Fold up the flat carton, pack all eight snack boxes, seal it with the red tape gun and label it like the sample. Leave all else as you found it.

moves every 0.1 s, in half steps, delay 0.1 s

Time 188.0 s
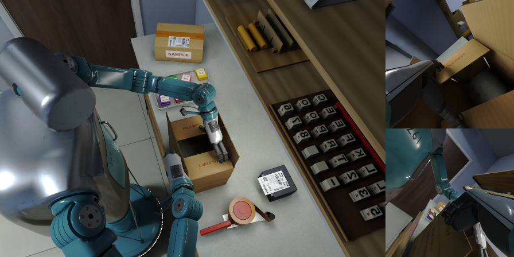C560 R485717349487582556481442579000t513543621i525551626m503551626e484692234 L524741375502600498454503589096t515536606i521370607m504368607e453709429

Rt500515493i497487494m500494496
R503500503500502500500t501522489i497483492m501492495
R507502520500510500500t501513494i497491496m501495497 L498518509
R510502542497520500500t500503499i499501501m501497499e527494524 Lm498510505
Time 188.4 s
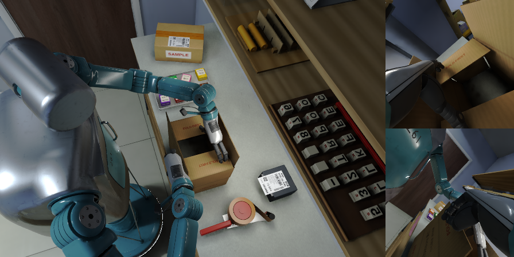C560 R486717350488582556483443580000t510548619i519543623m502552626e485692234 L524741375502600498453503588096t515536605i521370607m504370608e453709429

R510502558500524500500t500495502i503506503m501498500 L498520509t501499502
R514498550501522499500t499494501i501506502m501499500
R524496530501516501500t499495501
R532496516500514500500i501504501 Lm499508504
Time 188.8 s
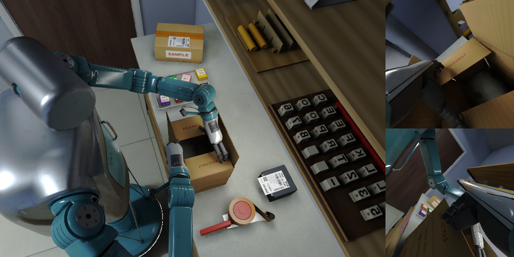C560 R489717359496582557495443582000t511545619i522545624m503551626e490694241 L524742375502600498453503588096t515536606i521370607m503372609e452709429

R533500511500514500500 Lm500507504
R533506511500516500500t499497501i502505502 Lm501505504
R536510514500518500500 Lm501504503
R537518512500522500500 Lm502503502
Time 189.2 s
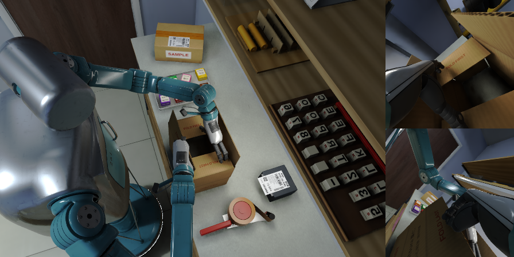C560 R495717362502582558504442582000t511544620i523547625m503551626e489698243 L524742375502600499453502588096t514536607i521370607m502373610e452709429

R537528512499524499500
R533538511499524499500 Lt503500500m503501501
R527546509499524499500i499500500
R522550506499520501500 Lm504500500
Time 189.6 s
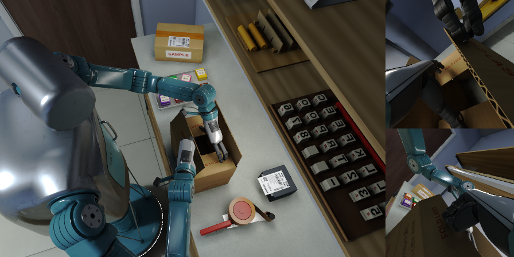C560 R501723365512581557517442580000t511543620i523550625m503551625e484708247 L524742376501600499452502588096t515536607i521370607m503374610e452709429

R516550504499514501500i499499499 Lt503500500m503499500
R510548501i499499499 L497492503t501494506i500507506m501504505
R503544500 L497460506t499488510i500512510m500509509
R500538500t500511495i498492496m500493497 L499430507t499488509i500513510m499511509
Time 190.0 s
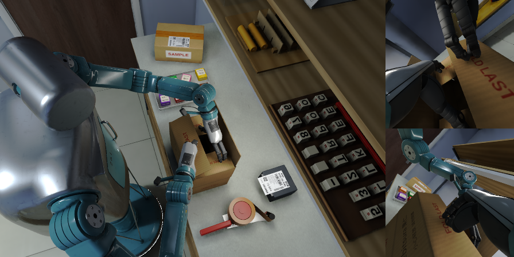C560 R504731365516581556521442578000t510542620i522549625m503553626e480714248 L524738376501600499452501588096t516532611i521375612m505375614e453708430

R499532499t503525488i497483492m501488494 L498416509501498501500t499489507i500514510m499513509
R498528496t505531483i497479488m502485492 L496414510500488500500i500514509m500513508
R497524494t504520490i498487493m503487493 L496418516500472500500t500496502i500514507m500512505
R498520496t503511494i500496498m502488494 L497422521501460501500t500497502i500515505m500513503
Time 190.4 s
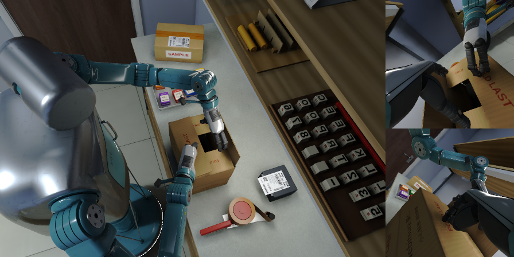C560 R503734365516581557521441578000t510551618i520539620m506555627e479715248 L523721378501600499444501583096t515521618i521392623m504392624e456702433

Rt502503498i501500501m498490495 L496426526501454501500t500496503i500512503m500512501
Rt501496501i502505503m501493497 L497436524499450501500t500493504i500508501m500506500
Rt501493503i503507503m503495498 L500450524499448501500t500492504m500505500
L504468522500448503500t500489504
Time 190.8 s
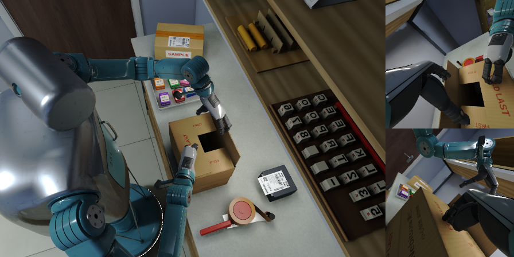C560 R504735364515581556522442578000t509547619i521542623m503553627e479714248 L522707383500600500419500558096t515515622i521404626m504402625e456698436

L507482522502448504500t500488502
L511492521502448504500t500493502i500504501m500503501
L511496521502448504500t500479503i500515501m500508500
L511498521500448503500t500498500i500499500m500499500
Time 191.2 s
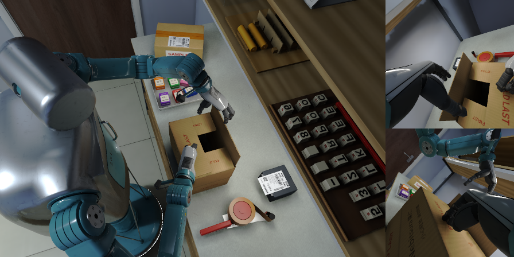C560 R504735364516581556522442578000t509546619i521541622m504553627e479715248 L524705388497600500403497523080t515503625i521409626m504406626e458696435

Rt501496501 L511500521500448503500t500489501i500503500m500502500
L509518517502458504500t500507498i501491499m500495500
L506544511503472503500
L505558507501484501500
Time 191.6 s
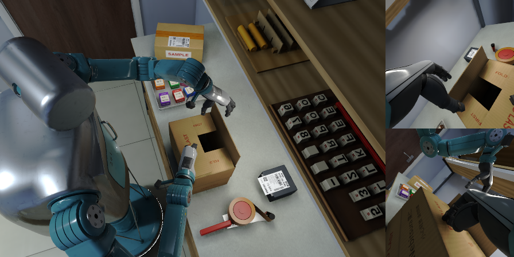C560 R504735364516581556522442578000t509545619i521541622m504553627e479715248 L525708391495600500400495493079t515500625i521406626m504405626e459697433

Ri502506502 L502550504
Rt500497501 L501534501
Rm500497499 L500516500
Ri502507503
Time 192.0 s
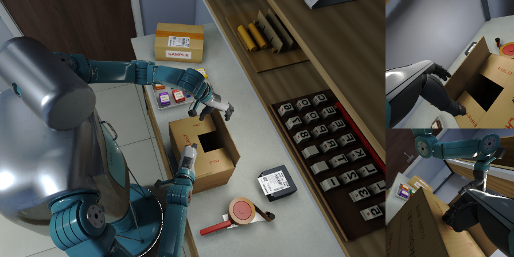C560 R504735364516581556522442578000t509545619i521541622m504553627e479715248 L526716391495600500401495490083t515502624i522405626m504404625e456701433

hold
hold
Rt500497501 L494500497t500494500i500504500m500505500
Ri501502501 L488500495t500489500i500510500m500511500
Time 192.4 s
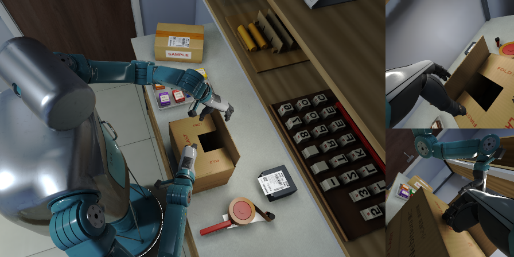C560 R504735365516581556521442578000t509544619i523547624m503552627e479715248 L525716391495600500401495490082t515502624i522405626m504404625e456701433

Rt501501501i500499500m500497498 L483500492t500488500i500511500m500512500
Rt502501501 L480500492t500498500i499500500m499500500
Rt503501502i499499500m501497498 L480502492t500489500i499505500m500500499
Rt503501502 L480502492t501476498i499515500m500504499
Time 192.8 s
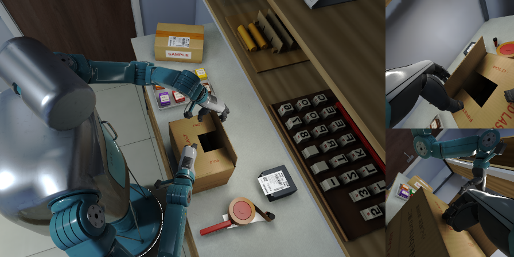C560 R503735365516581556521442578000t510546620i523546624m503552626e478715248 L521716390495600500401495490067t515492625i521408626m504411625e455702433

Rt503501502 L480506490t502464494i500526499m500511499
Rt503500501i499499499 L478508491m500509499
Rm500495498 L477514490t499517501i501501499m500500501
Rt503499501 L477518490i500493499
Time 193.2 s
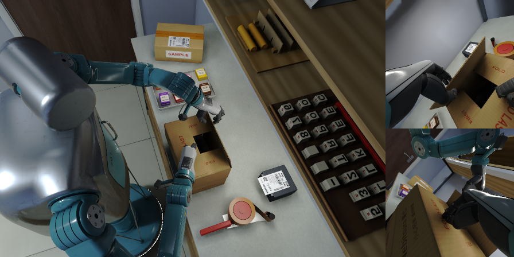C560 R503736365515581556522442578000t511547621i522548625m504554627e478715248 L517717388495600500401495490024t517462621i521426626m504421624e454704433

L475522486i501489500
L474528487i501495499
Rt504500501 L474536490i501500500
Ri499497499 L478542491t500501500i501504500
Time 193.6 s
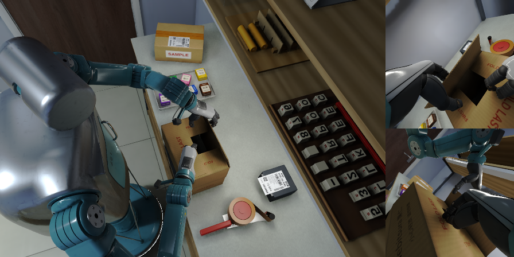C560 R503736365515581556522442579000t511547621i522548624m503553627e478715248 L512722386496600500401496490061t515489624i521411624m504415626e451708433

R504498501t504500501 L484548494500502500500i500506501m500502500e478522510
R508484500i499497499 L488548495500502497500i500507501m500503500e474522511
R516458474497500500500t504492503i499505501m501502499 L494542497500500494500i500508501e475520510
R521442441496498496500t504479504i501519503m500513500 L499534499500500494500i500506500m500501500
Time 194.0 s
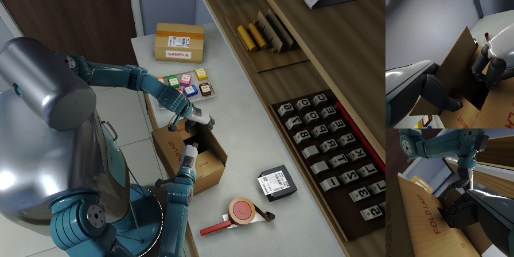C560 R505731363515582555522443579000t511547621i521549625m503554627e481712246 L510731385498600500400498490057t515489624i521417625m504418626e446713435

R530456417491494489500t504472503i501529502m500522499 L500526500501500496500i500502500m500499500
R541484408487490485500t503470502i500521500m500518499 L500520500501500496500m500499500
R547502407484490482500t501475499i499514498m501514499 L501518501i500498500
R548506409484492482500t501478499 L500520503
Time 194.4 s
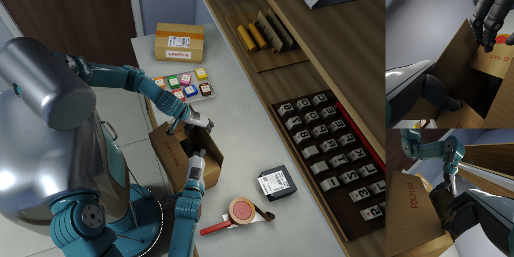C560 R513726345521585549512448585040t515519625i522574626m504574626e483690232 L511734385502600500400502491057t515489624i521419625m504417626e443715436

R544508413485492481500t500492499
R542512419485492481500t500502501 L499516501
R535526423483490480500t500506501
R519550426478486474500t500505501
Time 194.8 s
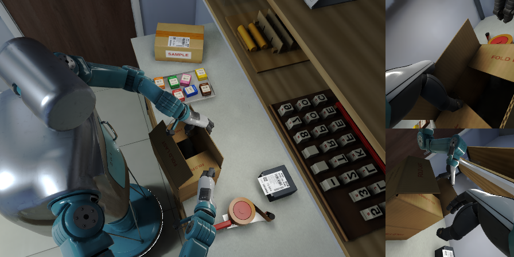C560 R522729327531586541500457590050t515513624i521578625m504578626e478678224 L511734385503600500401503490057t515489624i521418625m504417626e443715436

R507572427473484470500t500503500 L497516503
R497586432473484467500
R491592438473484467500
R489594438472484466500
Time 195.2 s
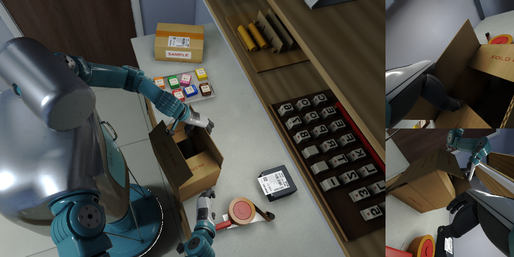C560 R522746312546584529482477596047t516516624i521578625m504578626e473678221 L511734385503600500401503490057t515489624i521418625m504417626e443715436

R492592441473484467500
R493590448476486473500
R494582459481490480500
R496570478490494488500
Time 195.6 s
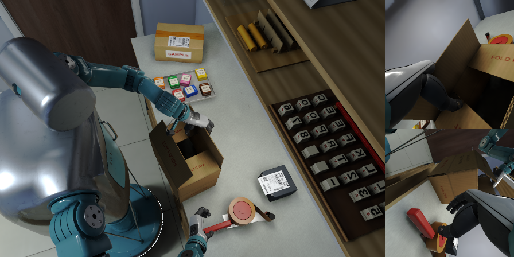C560 R521764301560577521470498595047t516516624i521578625m504578626e471683221 L511734385503600500401503490057t515489624i521418625m504417626e443715436

R500550492
R501528499
R503508500
hold
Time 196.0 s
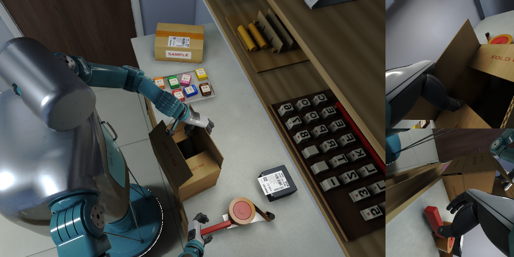C560 R521771300561576520469500595047t516516624i521578625m504578626e469688222 L511734385503600500400503490057t515489624i521418625m504417626e443715436

hold
hold
R490456499508500512500t500501500i500498500m500498500
R476414500517502523500t500505500i500495500m500494500
R454410515520502529500
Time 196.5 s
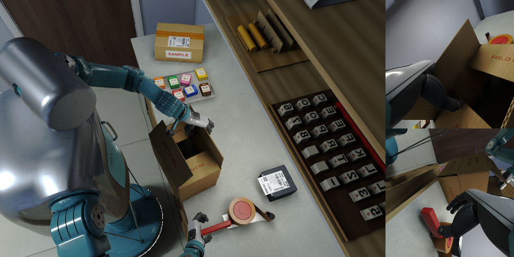C560 R518762299555580524470492595044t516517624i521576625m504576626e467682219 L511734385503600500400503490057t515489624i521418625m504417626e443715436

R435432536521502530500i500495500m500494500
R424448550523502532500t500504500i500495500m500494500
R419458556523502532500t499504500i500495500m500494500
R416464556524500530500t499504500i500495500m500494500
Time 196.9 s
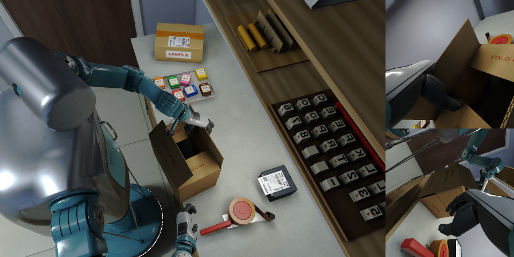C560 R502750309537586536476471593032t516522624i521570625m504568626e466675217 L511734385503600500401503490057t515489624i521418625m504417626e443715436

R418466558524500530500t500504500i500495500m500494500
R419468559521502530500t500505500i500495500m500494500 L499510501
R421470563521502530500t500505500i500495500m500494500 L497504500
R428478573521502527500t500505500i500495500m500494500e495558512 L497498500
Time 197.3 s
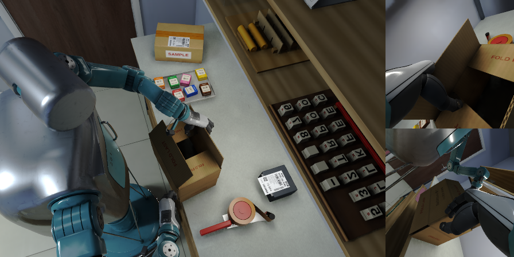C560 R484743322519585549485453587020t515527625i521564625m504561626e464679217 L510734385502600500400502490057t515489624i521418625m504417626e443715436

R437486584520500526500t500505500i500495500m500494500 L496494499
R448494590518500525500t500505500i500495500m500494500 L497490497
R455500594515500522500t500505500i500495500m500494500 L499486499
R463504588514500518500t500505500i500495500m500495500
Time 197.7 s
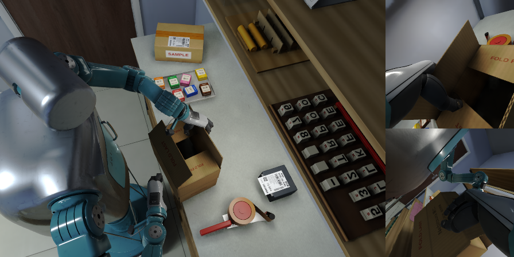C560 R472741340505580560495440580008t515533625i521558626m504554626e471694225 L510732384501600500400501490057t515489624i521418625m504417626e444714435

R472504578511500515500t500505500i500495500m500496499 L500496500
R486502563t500505500i500494500
R499500548t500505500
R510500531500500500500t500506500 L497500497
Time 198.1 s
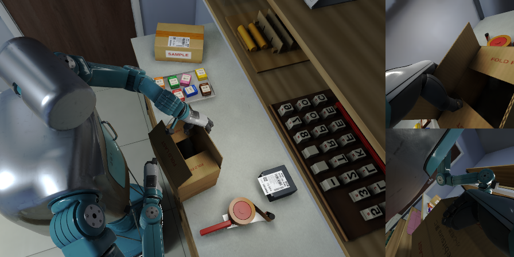C560 R468742354500577564500436577000t515538625i521552626m505550625e480702236 L510732384501600500400501490057t515489624i521418625m504417626e444714435

R516500518t500503499i500496499m500499500 L493500496
R517500511t501514495i499490496m500496498 L490500493
R515500508t502518492i499487494m500494497 L490502496
R510500504t501512495i499492496m500497498 L494502497
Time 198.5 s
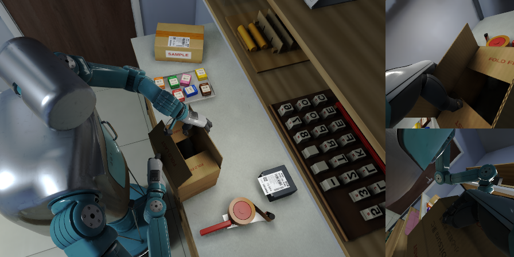C560 R471741357500577564500436577000t515542624i521550625m504548624e483702239 L508731383501600500400501490057t515489624i521417625m504417626e444714435

Rt501503499i499498499m500501500
Rt500501500m500501501
Ri500498500m500501501 L499500499
Rt500502499
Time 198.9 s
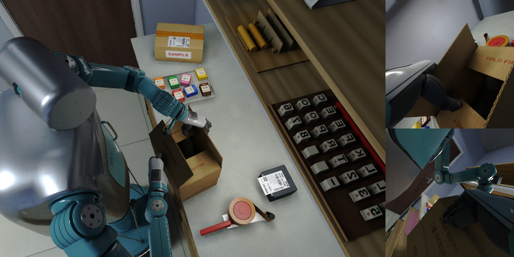C560 R471741358499577564500436577000t515541624i521551626m504548624e483702239 L508731383501600500401501490058t515489624i521416625m504417626e444714435

Ri500497499
Rt500503499 Lt500498500i500501500m500503500
L501500499t500492500i500501500m500508500
L504500501t500488500i500501500m500512500
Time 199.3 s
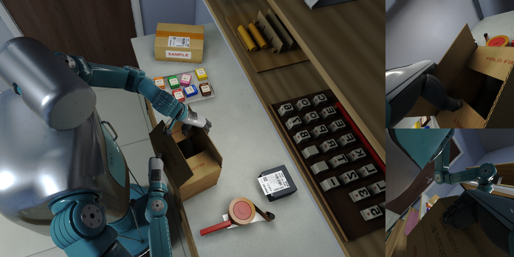C560 R471741358500577564500436577000t515541624i521550626m504548624e483702239 L508731383501600500401501490055t515487624i521416625m504420626e444714435

L506500500t500497500m500504500
L506500500t501495499i500506500m500499499
L506498500t501485497i500514499m500503498
L504498501t503470491i499523496m500508497
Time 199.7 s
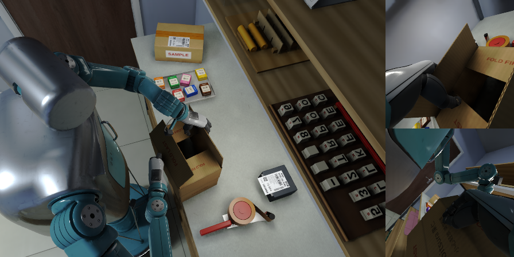C560 R472741358500577564500436577000t515541624i521551626m504548625e483702239 L509731383501600500400501490041t516478624i521420625m504424625e445714435

L506498500t503470490i499523495m500510497
Lt503474489i500526493m501513497
L503500497t501487495m501511498
L501500496t497527510i501498502m500496503
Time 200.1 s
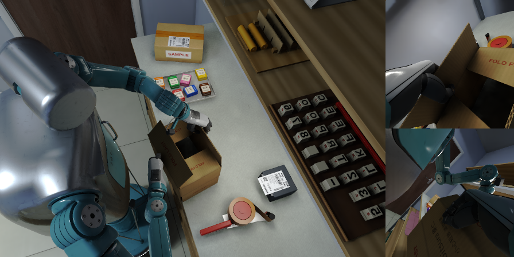C560 R471742357499577564500436577000t515541624i521551626m505547624e483702239 L510731384501600501401502490000t519450615i521433624m505438622e445714434

Lt496533510i501496502
L498500496t496534508i501496502m499491503
Lt499512502i501499501m500497501
L499500499t500499500i500502500
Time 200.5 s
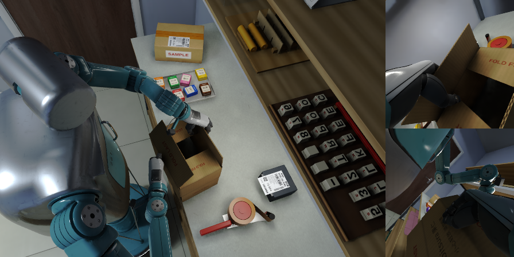C560 R472741357500577564500436577000t515541624i521551626m504548624e483702239 L511731384501600500401501490039t514482625i522427626m504430625e445713434

Li500503500
R501502501 Li500504499
R504500501 L497502497i500505499
R507496504 L500502500t500499500i500506499
R512492505 L506500503i500507499
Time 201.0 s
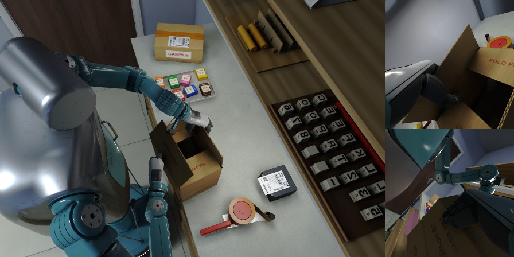C560 R472741358500577564500436577000t515541624i521551626m505548624e484702240 L510731384501600500401501490034t515477625i521426626m504430625e445714434

R515488508 L512500505i500508499
R515486508 L513500506i500509498
R515486508 L513500506
R515488508 L510500507i500509498
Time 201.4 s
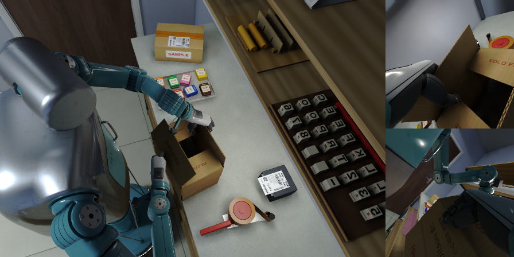C560 R474739359500577564500436577000t515541624i521551626m505547624e487699241 L513731385501600500401501490033t515476625i521427626m504430625e446713434

R512492505 L506500503i499509498
hold
hold
Li500509498
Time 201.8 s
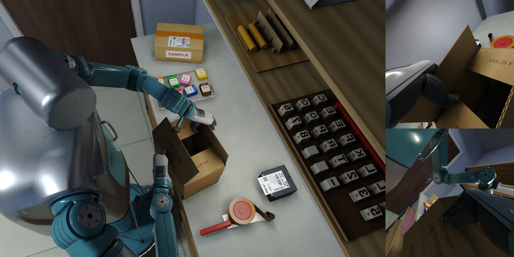C560 R475738359500577564500436577000t515541624i521551626m505547624e488699241 L515731386501600500401501490032t515477625i520429625m504430625e446712435

L499500499
R510496507 L506500500i501509498
R517494511500502500500 L514500502
R526496513500506500500 L526500502i501509499
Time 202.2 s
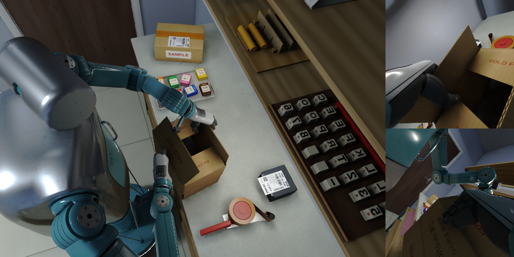C560 R477737360500577564500436577000t515541624i521551626m505547624e489698242 L516731386501600500401501490032t515477625i521429625m504430625e447712434

R532498516500508500500 L531500501
R535498518501508499500 L537500501
R538498521501510499500e519496520 L540500501i500509498
R539500522500512500500e524492524 L541500502
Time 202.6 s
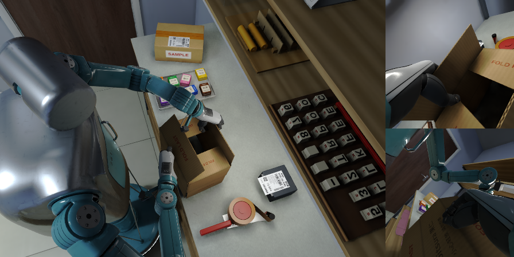C560 R483737364503577564504436576000t515541624i521551626m505547624e491698245 L524731387501600500401501490032t515477625i522430626m504430625e450710432

R539500522500512500500e519494523 L538500502
R535502518500510500500 L533500500i499509498
R528502514501508499500 L525500499
R517506511501506499500 L514500497
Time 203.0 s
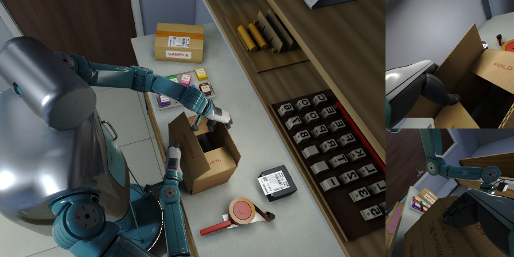C560 R489738367507577564510436576000t515541624i521551626m505547624e494698249 L532731388501600500401501490031t515477625i521430626m504430625e454707430

R509508505500504500500
R501510501 L494500495
R496510499499502499500 L488502492
R488508495 L496502496
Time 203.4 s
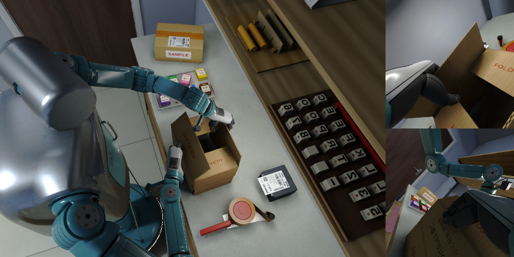C560 R489739368509577564511436576000t515541624i521551626m505547624e493700250 L532730387502600500401502490031t515477625i521430626m504430625e454707429

R484508494 L506504503
R487504496 L509502502i500507498
Li500502499
Rt501503499 Li501499500
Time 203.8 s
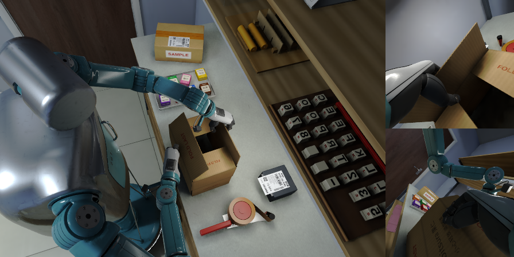C560 R487740367509577563511436576000t515541624i521551626m504549625e492700249 L533731387501600500400501490027t515476625i521438624m504430625e454707429

Li501494501
Li500493502
hold
hold
